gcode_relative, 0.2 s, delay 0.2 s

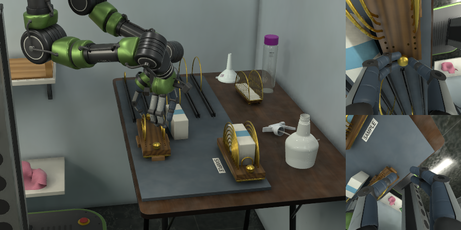R 404 -374 188, 0 0 -100, -64 -77 0, 28, tips 0 -23 145, 12 22 146, -12 22 146. L 396 -73 64, 0 -1 -100, -96 29 -1, 13, tips 0 17 144, 12 -13 145, -12 -13 145. Base. Camera 179 -1815 888, 15 89 -43, 99 -17 1

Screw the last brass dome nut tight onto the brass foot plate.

T2 G91 G1 X0.0 Y0.4 Z-0.1 A0.0 B0.1 C-22.8 S0.4
